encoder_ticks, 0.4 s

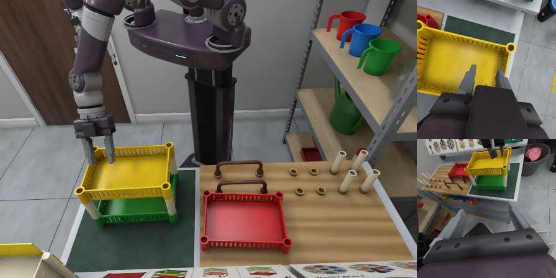R joints 53 16 38 129 69 53 3, 281 -206 325, 41 70 -58, 82 -56 -10, 94. L joints -26 57 3 90 117 -31 -62, 558 60 234, 40 32 -86, 59 -80 -2, 46. Torso joints 891. Base. Camera 813 590 803, -59 -38 -71, -52 86 -3
2653,2234,2478,3516,2838,2651,2084,94,1753,2701,2084,3070,3377,1694,1342,46,891,0,0,2048

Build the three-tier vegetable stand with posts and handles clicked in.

2654,2234,2478,3516,2837,2651,2084,94,1860,2599,2173,3186,3203,1727,1532,46,891,0,0,2048
